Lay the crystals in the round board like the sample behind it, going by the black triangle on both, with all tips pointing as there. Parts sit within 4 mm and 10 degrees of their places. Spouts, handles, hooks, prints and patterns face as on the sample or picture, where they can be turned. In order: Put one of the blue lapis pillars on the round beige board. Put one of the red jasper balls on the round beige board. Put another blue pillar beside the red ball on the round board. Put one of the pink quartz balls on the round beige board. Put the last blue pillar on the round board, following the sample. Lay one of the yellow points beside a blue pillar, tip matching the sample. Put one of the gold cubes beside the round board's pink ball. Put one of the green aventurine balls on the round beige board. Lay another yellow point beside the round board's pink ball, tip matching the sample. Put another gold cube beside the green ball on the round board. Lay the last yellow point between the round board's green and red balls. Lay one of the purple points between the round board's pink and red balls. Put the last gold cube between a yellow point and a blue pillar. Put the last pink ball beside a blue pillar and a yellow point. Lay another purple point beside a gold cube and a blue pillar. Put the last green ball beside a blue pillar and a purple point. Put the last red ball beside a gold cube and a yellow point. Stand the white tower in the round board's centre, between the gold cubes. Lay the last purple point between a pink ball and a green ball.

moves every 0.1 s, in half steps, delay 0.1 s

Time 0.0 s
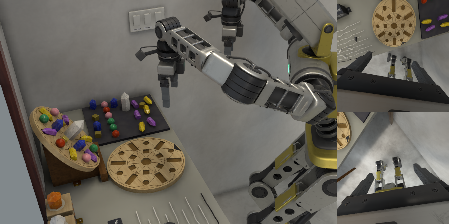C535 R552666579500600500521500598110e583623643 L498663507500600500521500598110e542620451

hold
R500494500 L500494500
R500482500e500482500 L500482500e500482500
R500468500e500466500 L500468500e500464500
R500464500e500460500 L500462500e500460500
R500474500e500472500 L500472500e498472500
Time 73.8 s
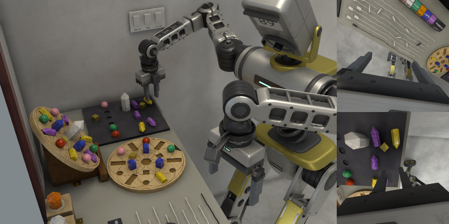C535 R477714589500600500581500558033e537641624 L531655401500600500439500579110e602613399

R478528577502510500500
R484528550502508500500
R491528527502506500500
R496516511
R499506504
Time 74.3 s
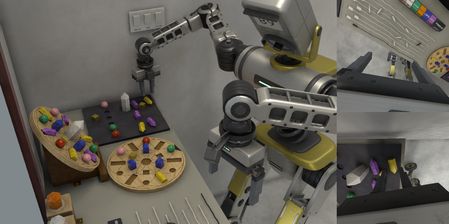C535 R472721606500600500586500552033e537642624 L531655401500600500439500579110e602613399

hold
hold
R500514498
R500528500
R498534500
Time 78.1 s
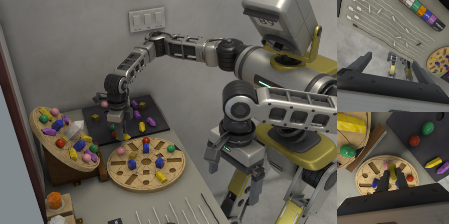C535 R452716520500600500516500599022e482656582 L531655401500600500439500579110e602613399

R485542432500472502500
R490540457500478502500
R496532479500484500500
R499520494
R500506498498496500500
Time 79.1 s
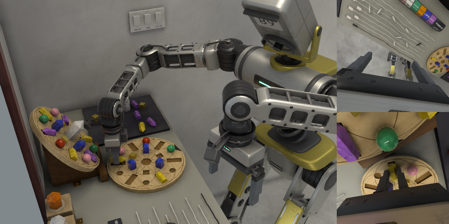C535 R449726507500600500495500600022e479661572 L531655401500600500439500579110e602613399

R500510502
R500514500
R500512500
R500510500
R500506500
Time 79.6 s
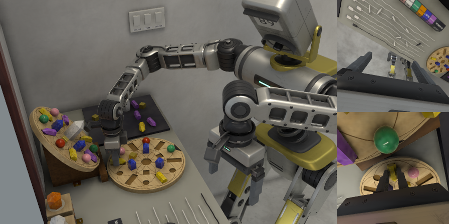C535 R449729507500600500495500600022e479662572 L531655401500600500439500579110e602613399

hold
hold
hold
R502502500500500500510
R502502500500500500509
hold
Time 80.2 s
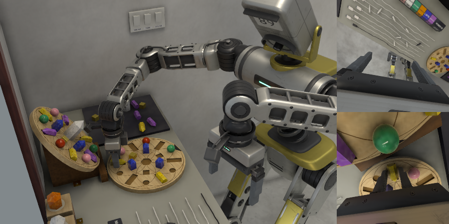C535 R449730507499600500495500600032e479662572 L531655401500600500439500579110e602613399

hold
R500496500
R500480502
R500460508
R505454534500504500500
R511458566500508500500
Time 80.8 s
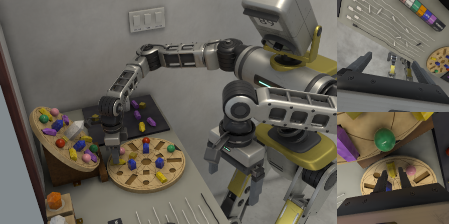C535 R449724508499600500495500600031e479661573 L531655401500600500439500579110e602613399

R516468591500512500500
R520476602500514500500
R521484606500516498500
R521490608500516498500
R519492608500516500500
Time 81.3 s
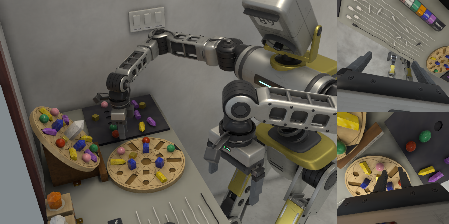C535 R454717534500600500508500600031e489655594 L531655401500600500439500579110e602613399

R519494608500516500500
R521496610502516498500
R521498608502514498500
R521500608500514500500e575480552
R519502608500516500500
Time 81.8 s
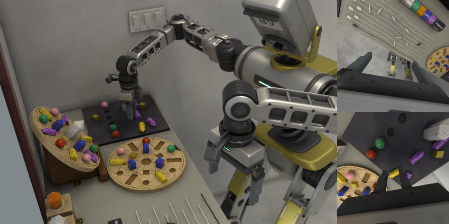C535 R460716563500600500521500598031e507648612 L531655401500600500439500579110e602613399

R519506608500516500500
R519510608500516500500
R519512598500516500500
R516514583502514500500
R510516559502512500500
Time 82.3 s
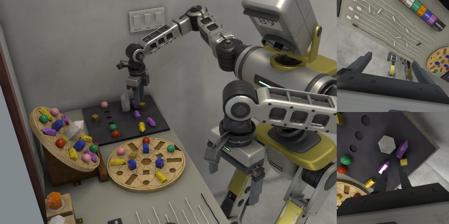C535 R465719590499600500536500593031e525643621 L531655401500600500439500579110e602613399

R507518536500508500500
R503512517500504500500
hold
hold
hold
R500514500500502500500
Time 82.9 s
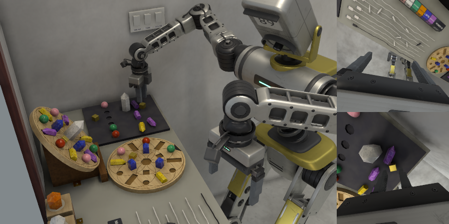C535 R466721597499600500540500592031e529641622 L531655401500600500439500579110e602613399

R500528500
R500532500
R500528500
R500522500
R500514500e494510499
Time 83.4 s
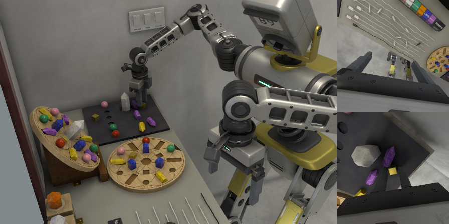C535 R466727597499600500541500591031e527642621 L531655401500600500439500579110e602613399

R500506500
R498502500500500500500
R500500500
R500500500500500500469
hold
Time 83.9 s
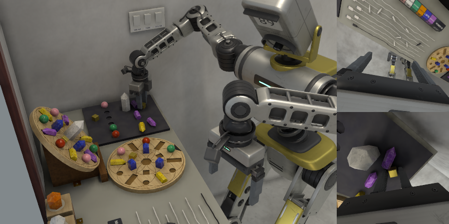C535 R466729597500600500541500591031e526643621 L531655401500600500439500579110e602613399

hold
hold
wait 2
R500480500
R502460492
R509450467500504500500
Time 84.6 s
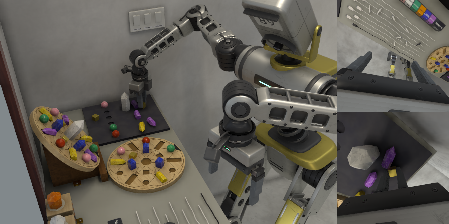C535 R466728597499600500541500591020e527643621 L531655401500600500439500579110e602613399

R517454436500510498500
R521464417500516498500
R523476407500518500500e477512493
R524486401500518500500
R524490401500518500500
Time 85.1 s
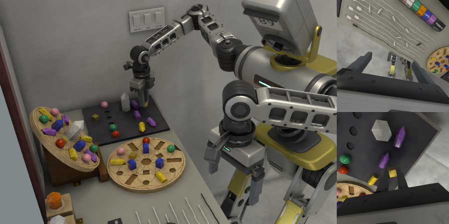C535 R471717578499600501552500586020e524643620 L531655401500600500439500580110e602613399

R526494401500520500500
R526496401498520500500
R526500401498520500500
R524502401500520500500
R524506401500520500500
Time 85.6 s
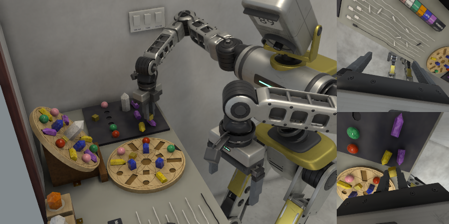C535 R477716554500600501564500577020e512646615 L531655401500600500439500579110e602613399

R524508401498520500500
R526512403498520500500
R525516405500518500500
R522524413500518500500
R517530424500520500500
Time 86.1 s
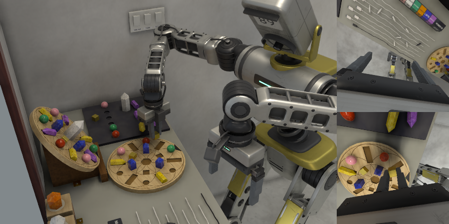C535 R483719528500600501577500564020e492654598 L531655401500600500439500579110e602613399

R512532449498516500500e470518447
R508528473498510500500
R502516490498506500500
R502506498500502500500
hold
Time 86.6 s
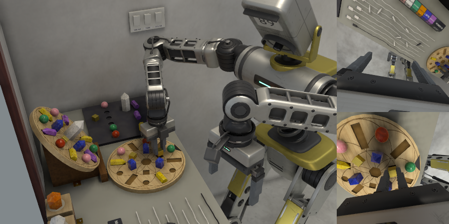C535 R486726516500600500584500554020e485659587 L531655401500600500439500579110e602613399

R500498500
hold
R498504500
R498510500
R500514500
R500512502
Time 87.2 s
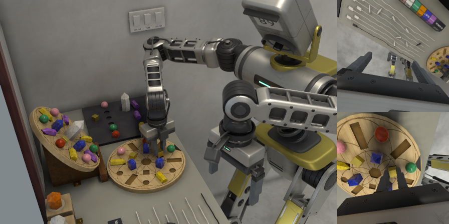C535 R486727516500600500584500554020e485659587 L531655401500600500439500579110e602613399

R500508502
R500506500
hold
hold
hold
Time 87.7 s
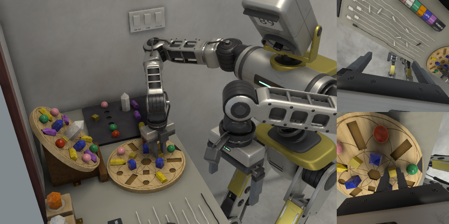C535 R486729516500600500584500554020e485660586 L531655401500600500439500579110e602613399

R500502500500500500510
R500502500500500500509
hold
hold
R500488500
R500470502
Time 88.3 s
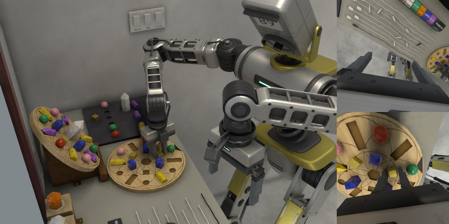C535 R486729516500600500584500554029e485660587 L531655401500600500439500579110e602613399

R493454515500504500500
R484450540500508500500
R473456562500514500504
R468470575500520500500
R468482579500522500500
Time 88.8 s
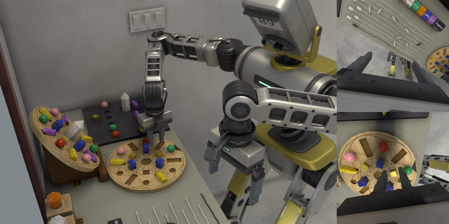C535 R483719523500600500587500549033e489655595 L531655401500600500439500579110e602613399

R467490581500522500500
R465496581500522500500
R465500581502522500500
R466506579502522500500
R468514577500522500500
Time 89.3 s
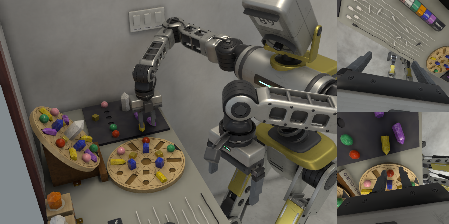C535 R473716547500600500596500529033e506648611 L531655401500600500439500579110e602613399

R473520564500518500500
R481524541502514500500
R492520521502510500500
hold
hold
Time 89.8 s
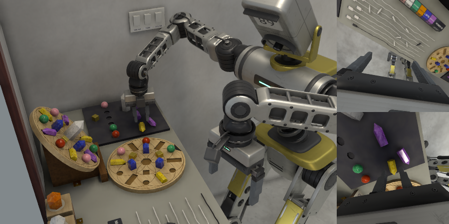C535 R468721559500600501599500516033e510646614 L531655401500600500439500579110e602613399

hold
hold
R498514500
R496530497
R498536498
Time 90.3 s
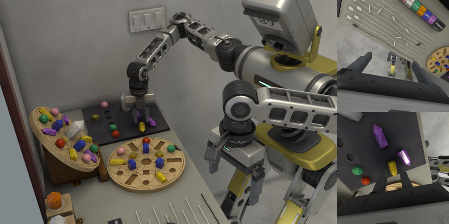C535 R468724559500600501599500515033e509647613 L531655401500600500439500579110e602613399

R500532500
R500522502
R500514500
hold
R500502500
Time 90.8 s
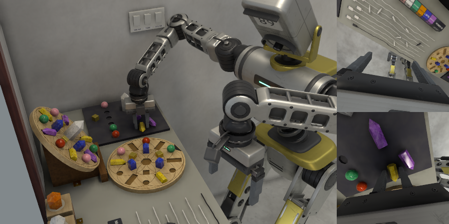C535 R468730559500600501599500515033e507648612 L531655401500600500439500579110e602613399

hold
R500500500500500500467
hold
hold
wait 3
R500480500
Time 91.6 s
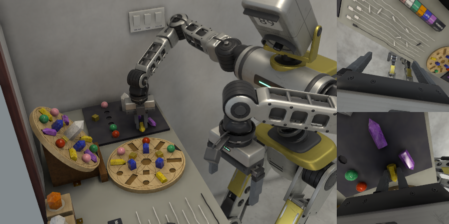C535 R468730559500600501599500516022e507648612 L531655401500600500439500579110e602613399

R503460496500502500500
R511448484500508500500
R520450469500516500500
R529462457500526500500
R535474450500530500500
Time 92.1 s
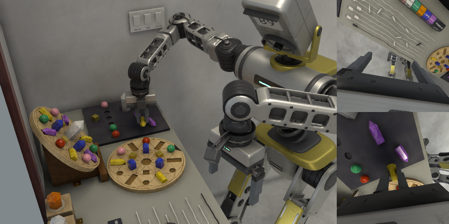C535 R470720555500600501600500510022e509647613 L531655401500600500439500579110e602613399

R538486444500532500500
R538496442500534498500
R540508443498534498500
R538516444500534500500
R535526450500534500500
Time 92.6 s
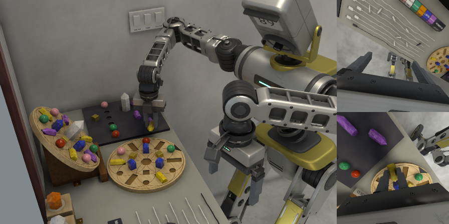C535 R481718540500600500597500477022e500651606 L531655401500600500439500579110e602613399

R531536455500532500500
R520540471498526500500
R511534486500520500500e484506487
R503518496
R498504498
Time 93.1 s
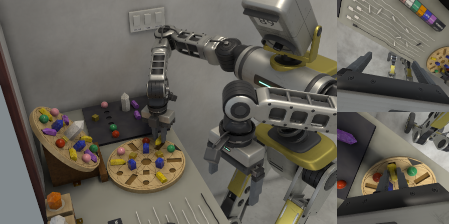C535 R487726532501600501590499456022e495655601 L531655401500600500439500579110e602613399

hold
R500500500
hold
R500506500
R500512500
R500514502
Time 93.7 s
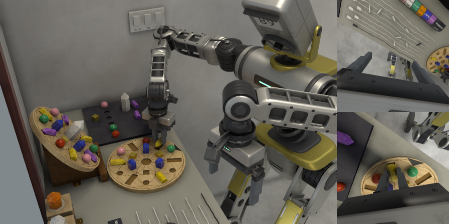C535 R486727531501600501589500455022e494655601 L531655401500600500439500579110e602613399

R498512502
R500510500
R500506500
R500502500
hold
hold
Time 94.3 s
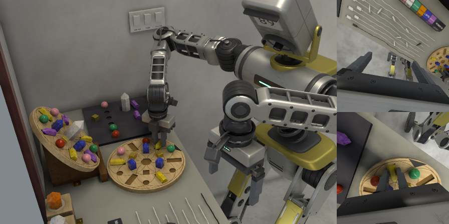C535 R486730531501600500589500455022e494655600 L531655401500600500439500579110e602613399

R500502500500500500510
R500502500500500500509
hold
hold
R500488500
R500470502
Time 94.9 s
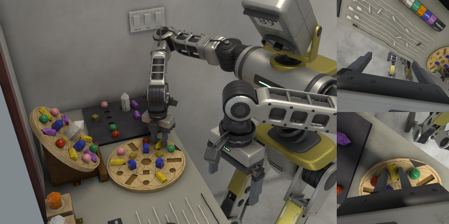C535 R486730531501600500589500455031e494655600 L531655401500600500439500579110e602613399

R493456513500496500500
R483450535500488500500
R472456556500478500503
R466468569500470500500
R461480572500466500500
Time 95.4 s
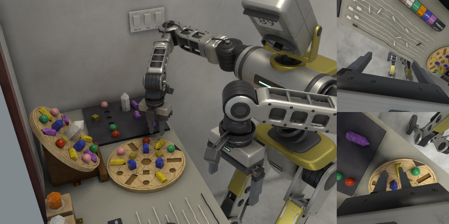C535 R483720538500600501593500462034e500651607 L531655401500600500439500579110e602613399

R461488574500464500500
R462492576500464500500
R462496576500464500500e543490527
R463500574500464500500
R463502574500464500500
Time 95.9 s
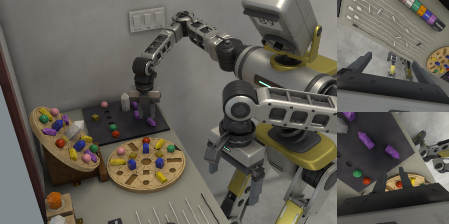C535 R472716560500600500600500497034e515646617 L531655401500600500439500579110e602613399

R462508576502464500500
R463514574500462500500
R469520561500466500500
R479522541502474500500
R490518520502484500500
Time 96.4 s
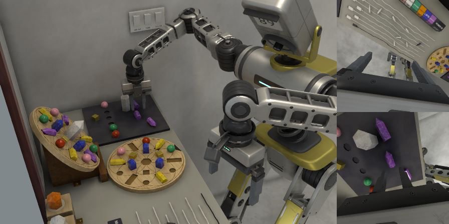C535 R463720578500600500596500528034e518644618 L531655401500600500439500579110e602613399

hold
hold
hold
hold
R498514500
